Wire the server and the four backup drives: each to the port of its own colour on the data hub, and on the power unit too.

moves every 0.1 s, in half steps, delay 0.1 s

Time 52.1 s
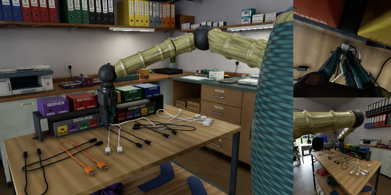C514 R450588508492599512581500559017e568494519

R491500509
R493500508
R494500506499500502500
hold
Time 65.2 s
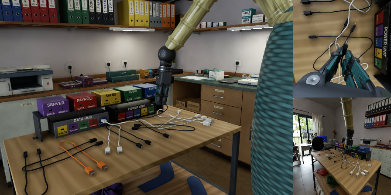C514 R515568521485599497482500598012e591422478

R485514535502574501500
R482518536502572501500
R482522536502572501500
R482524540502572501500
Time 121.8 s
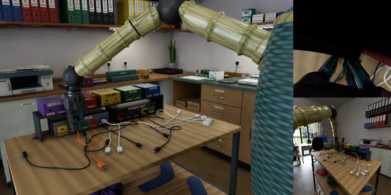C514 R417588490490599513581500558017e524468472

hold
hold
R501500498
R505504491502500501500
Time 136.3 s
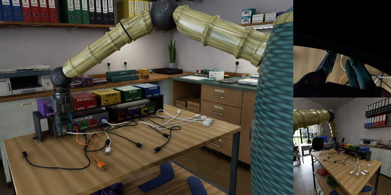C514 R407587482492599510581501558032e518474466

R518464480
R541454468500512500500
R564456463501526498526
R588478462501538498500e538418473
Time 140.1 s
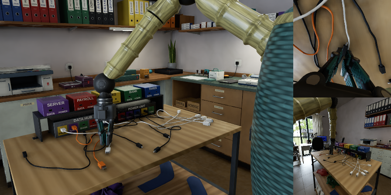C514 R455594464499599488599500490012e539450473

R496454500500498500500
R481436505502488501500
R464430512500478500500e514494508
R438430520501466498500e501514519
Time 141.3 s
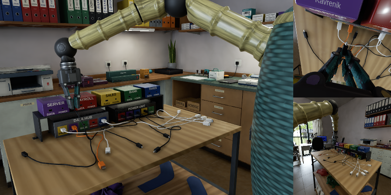C514 R420558477507599491584499555012e529463474

R463524521
R481516510
hold
hold
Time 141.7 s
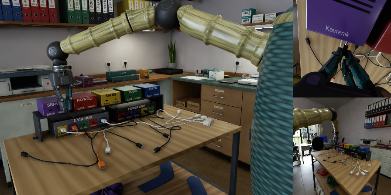C514 R411562481507599490581500558012e522473472

R500500500
hold
hold
hold
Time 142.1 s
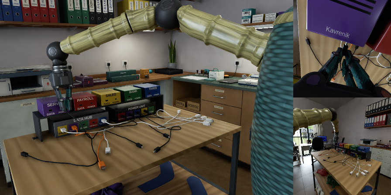C514 R411562481507599490581500558012e522473472

hold
R498498503
R496498507498500499500
R493498508
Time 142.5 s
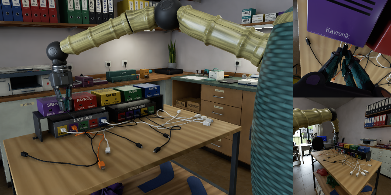C514 R410562482507599490581500558012e522473472

R493498508
R494498506
R496500507
R496500507
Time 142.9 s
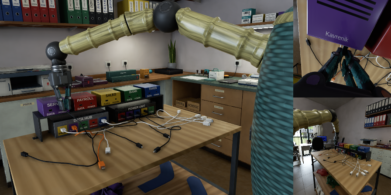C514 R410562483508599489581500558012e520475472

hold
hold
hold
R493498508
R490498513
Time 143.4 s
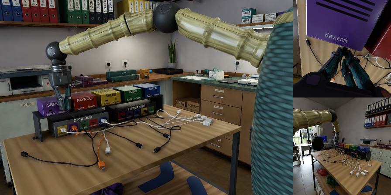C514 R409562483508599489581500558012e520476472

R488498516
R488500518
hold
hold
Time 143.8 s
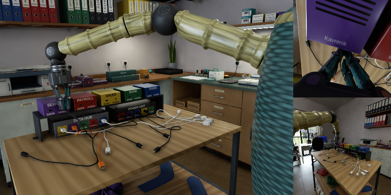C514 R409562485508599488581500558012e519478471

R494500506
R499500502503500504520
hold
R500498500
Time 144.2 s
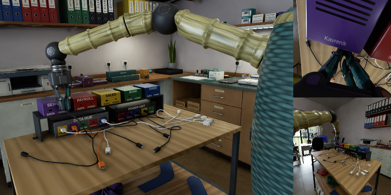C514 R408562485508599489581500558020e519477472

hold
R501494498
R508480491e511484504
R517462478e521462503
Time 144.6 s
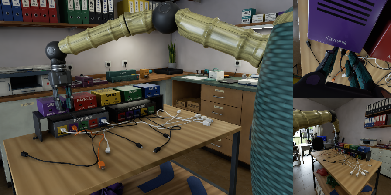C514 R409561484507599490581500558032e520476472

R538452457500504500500e537436503
R557456438500510500500e552418502
R575478427499516497500e558418503
R584500423497522496500e559424501
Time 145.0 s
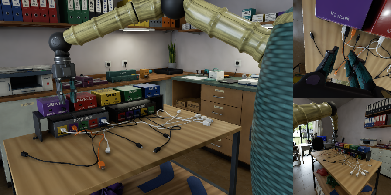C514 R418552474506599490584501554032e528463472

R582520422497522498500e552434497
R578536427497520498494e541450496
R566556439497518498500e522474498
R552576451497514496500e504494500
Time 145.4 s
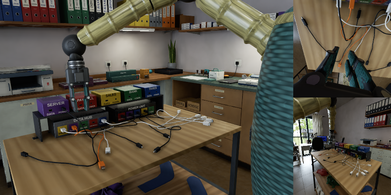C514 R436558457505599487592501540026e539448471

R537590466499510497500e488514500
R525592475498508499500
R520578481
R513556489500502500500
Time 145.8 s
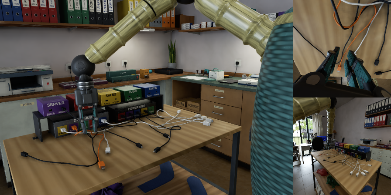C514 R443578450505599486594500533026e538450471

R507540492500502500500
R502534497
R500532500
R501532503
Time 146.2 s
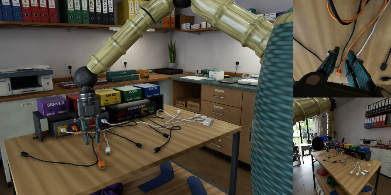C514 R444587449505599485595500532026e534453471

R500530500e489520508
R501528498500500500474
R500516500
hold
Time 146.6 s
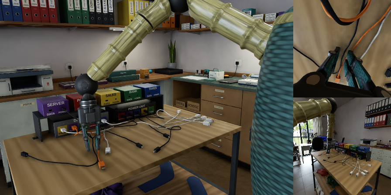C514 R445593449505599485595500532014e532457472

hold
hold
hold
hold
hold
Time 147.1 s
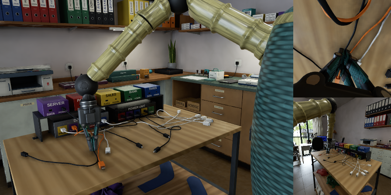C514 R444593449505599485595500532003e531458472

R506492481
R513484461498500499500
R516478451497500498500
R519476449
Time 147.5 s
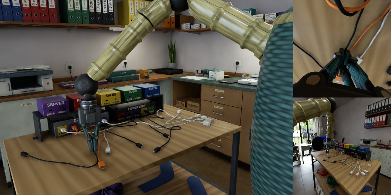C514 R446592445505599485595500532003e532456470

R518476451496500500500
R518474448494500499500e512482495
R517472450495502497500e510482494
R515470453497504498500e510478487
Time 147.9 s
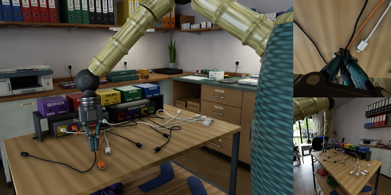C514 R450586434506598482595500532003e534450467

R509462455497506498500e512476486
R508458457497506498500
R505456459497508498500
R504456461496508500500
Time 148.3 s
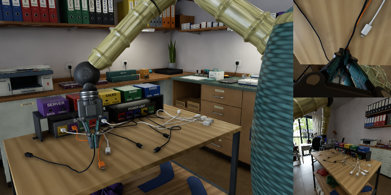C514 R452578424506598479596500528003e536445463

R505458459496508500500
R504456461497508498500
R504460463497508498500
R503466470497506501500
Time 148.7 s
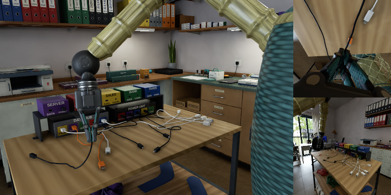C514 R453569415505597476598500522003e539439459

R503480483498504499500
R500494496498502499500
Re501506510
R500500500
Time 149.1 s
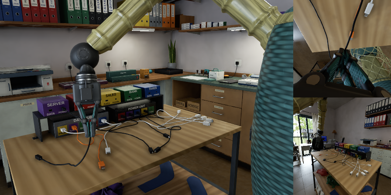C514 R453564411505597475598500519003e541436457

hold
hold
hold
hold
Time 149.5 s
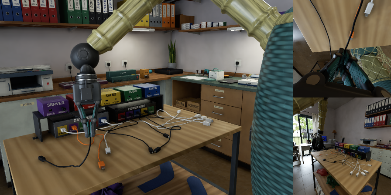C514 R453564411505597475598500519003e541436458

hold
hold
hold
hold
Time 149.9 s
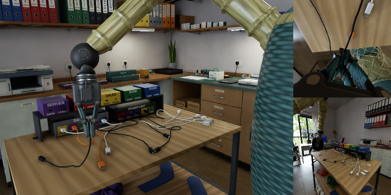C514 R453564411505597475598500519003e541436458

hold
R493482505
R487464511
R483454514
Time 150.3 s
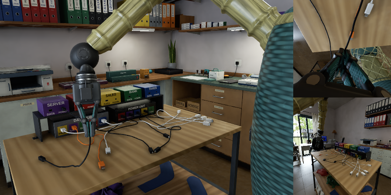C514 R453563411505597475598500519003e542436458

R481452514
R481452514e510494506
R481452514e509496508
R475456516500498500500
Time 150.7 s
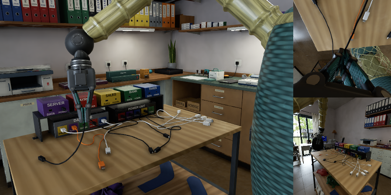C514 R449552414505597475598500519003e545434458

R469458515500494500500
R461464513500490500500
R457470511500488500500
R456476510500488500500
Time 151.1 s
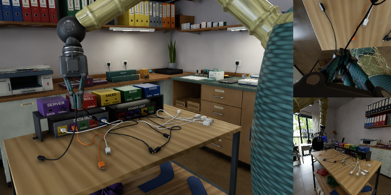C514 R442543418506597475597500523003e544435459

R454478509500486500500
R455480507502486501500e471526498
R462484506502488501500e475522500
R479490504e485512498
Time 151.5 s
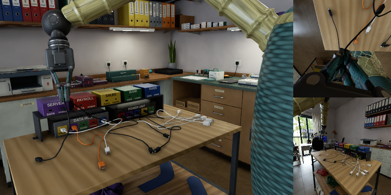C514 R432538420509597476595500533003e537440458

Re497504498
hold
R500498500
hold
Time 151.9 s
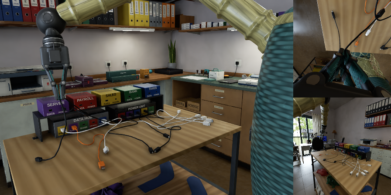C514 R430537421509597476594500535003e536442457

hold
hold
hold
hold
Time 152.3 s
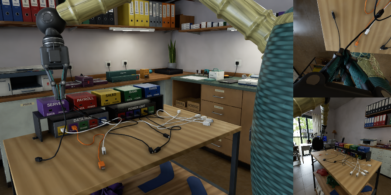C514 R429537421509597476594500535003e536442457

R505496516500504500500
R511492534500508500500
R515490543500512500500
R515490547500512500500
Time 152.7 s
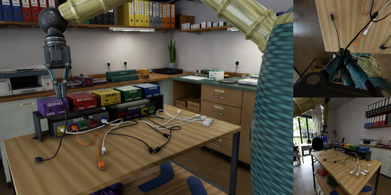C514 R430536424508597476595500532003e537441459

R515488547500512500500
R515486547500512500500
R514480545500510500500
R514474540500508500500e525492521
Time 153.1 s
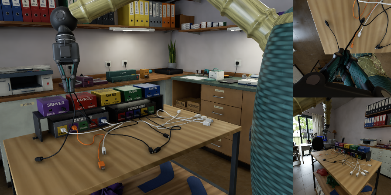C514 R434533435506597475597500523003e543438463

R514466533500506500500e526490519
R512460527e522488510
R510460524e519488506
R508464518e516490504
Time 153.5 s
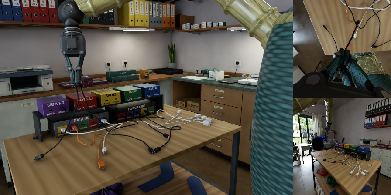C514 R437526443504597474598500519003e549436467

R504480509
R501494503
hold
hold
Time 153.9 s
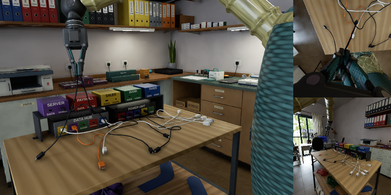C514 R438521446504597475598500519003e551434468

R501500498
hold
hold
hold
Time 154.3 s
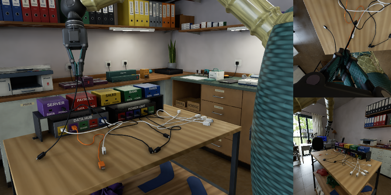C514 R438522446505597475598500519003e551434468

hold
hold
R502494480
R505488459500496500500
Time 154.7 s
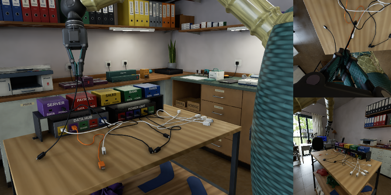C514 R438522446505597475598500519003e551434468

R507486447502494501500
R504488443500494500500
R497502443498494499500e487498482
R489518446500492500500e478508483
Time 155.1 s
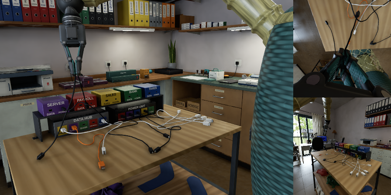C514 R439519435505597475597500522003e551431463

R482534451500492500500
R478542458500492500500
R475546463500492500500
R474550465500494500500
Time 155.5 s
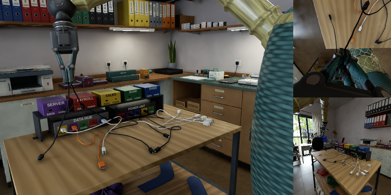C514 R435526424507597476596500528003e544434459

R475552463499494502500
R475548463499494502500e462530490
R479542468500494500500
R483534477500494500500
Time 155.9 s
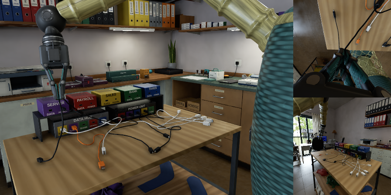C514 R430537416509597476594500533003e535440455

R490518485
hold
R502498501
hold
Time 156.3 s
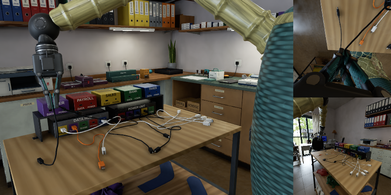C514 R427542413509597476593500536003e531443453

R500500500
hold
hold
hold
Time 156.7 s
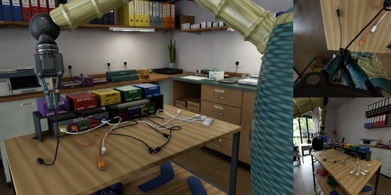C514 R427542413509597476594500535003e531443453

R503490520500510500500
R504482541500518500500
R509474558500524500500
R510472565500528500500e534480526
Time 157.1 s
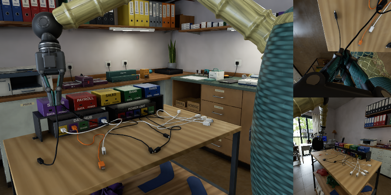C514 R428540418508597475596500529003e534442455

R509470567500530500500e537480528
R509472567500532500500e537482520
R508472568502532501500e534482517
R508472568502530501500
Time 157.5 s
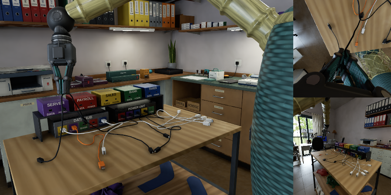C514 R430534432501597474600500506003e541437460

R506476572501532498500
R504480571501534498500
R504482571500534500500
R504482571502532501500
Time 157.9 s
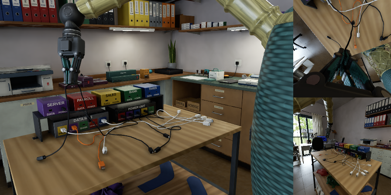C514 R431528448495597475598500481003e548434463

R504484562502528501500e519492511
R502488545500522500500e515496511
R500494525500512500500e507498504
Re502498501
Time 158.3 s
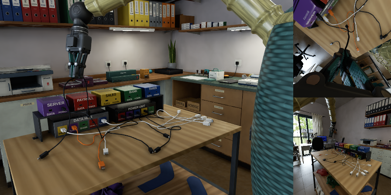C514 R432525462490596476592500461003e552432466

hold
R501500498
hold
hold
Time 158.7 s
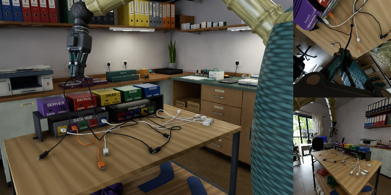C514 R432525463489597476591500459003e552432466

hold
hold
hold
hold
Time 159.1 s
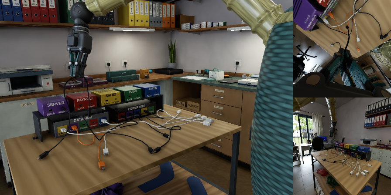C514 R432525463489597476591500459003e552432466

hold
hold
hold
hold
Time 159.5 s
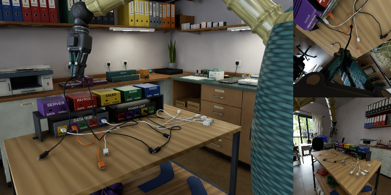C514 R432525463489597476591500459003e552432466

hold
hold
hold
hold
